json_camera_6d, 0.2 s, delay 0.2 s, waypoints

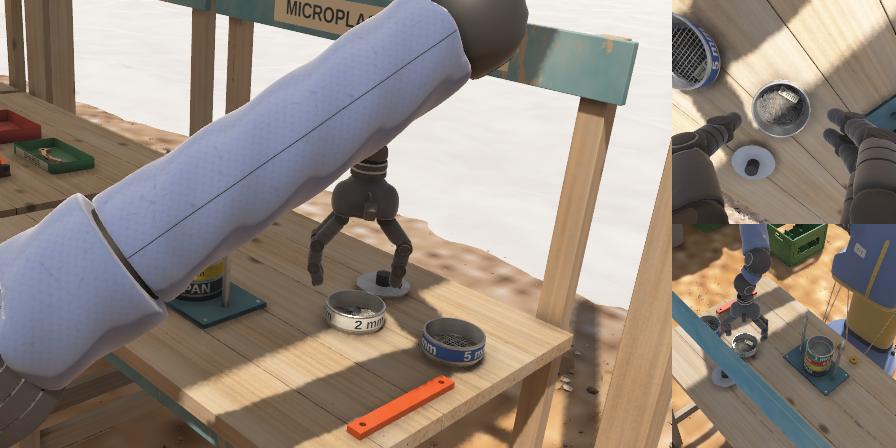R 36 86 1346, -9 93 36, -100 -9 -4, 112, tips 0 -68 177, 15 66 179, -15 67 178. Base. Camera 652, 9 -93 -36
{"arm": {"position": [0.036, 0.086, 1.346], "rotation": [0.002, 0.359, -0.933, -0.996, -0.087, -0.036], "gripper": 0.112, "thumb": [0.000, -0.068, 0.177], "index": [0.015, 0.066, 0.179], "middle": [-0.015, 0.067, 0.178]}, "base": [0.000, 0.000, 0.000]}

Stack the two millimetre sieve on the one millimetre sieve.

{"arm": {"position": [0.041, 0.093, 1.349], "rotation": [0.008, 0.360, -0.933, -0.996, -0.084, -0.040], "gripper": 0.113, "thumb": [0.000, -0.069, 0.177], "index": [0.015, 0.067, 0.179], "middle": [-0.015, 0.067, 0.178]}, "base": [0.000, -0.001, 0.000]}
